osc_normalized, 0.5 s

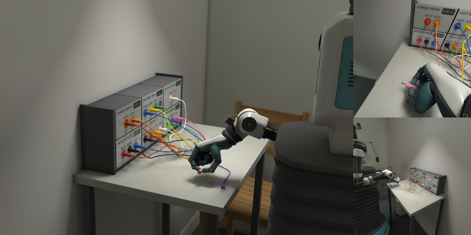R 376 -184 35, 12 48 -87, 97 -24 0, 1, tips 18 35 107, 19 56 108, 6 45 63, -10 42 56, -22 42 51. Base. Camera 102 1074 621, 26 -92 -30, -96 -28 2

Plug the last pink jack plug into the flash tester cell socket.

[0.208, -0.579, 0.233, 0.030, 0.052, -0.422, 0.99, 0.000, 0.000, 0.000, 0.000, 0.000, 0.000, 0.000, 0.000, 0.000, 0.000, 0.000, 0.000, 0.000, 0.000, 0.000, 0.000, 0.000, 0.000]
